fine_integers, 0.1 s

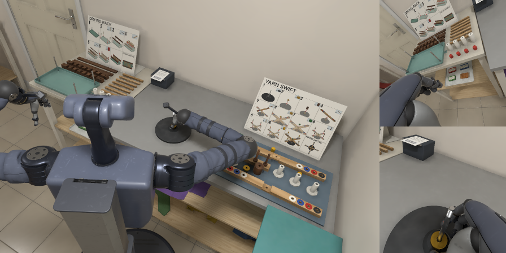R 565 -185 48, 13 39 -91, 94 -34 -1, 28, tips 15 17 124, 15 77 125, 6 44 73, -10 40 63, -22 40 56. L 380 372 242, 0 0 -100, -100 0 0, 96, tips 15 12 123, 21 -106 124, 4 -106 125, -13 -107 122, -28 -104 102. Base. Camera -444 -218 1009, 72 -4 -69, 1 -100 7
56543,-18521,4794,-23366,-16269,-4965,2817,1549,1717,12428,1524,7705,12530,629,4363,7280,-998,4029,6264,-2213,4013,5563,37977,37202,24231,22219,-22206,-4,9600,1511,1201,12308,2106,-10566,12423,400,-10620,12530,-1251,-10691,12154,-2811,-10438,10221,0,0,0

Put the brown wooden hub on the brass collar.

56552,-18518,7681,-23368,-16272,-4951,2837,1558,1700,12430,1519,7709,12525,630,4390,7328,-996,4020,6414,-2113,3835,5830,37975,37190,24231,22220,-22211,2,9600,1511,1201,12308,2106,-10566,12423,400,-10620,12530,-1251,-10691,12154,-2811,-10438,10221,1,0,-1
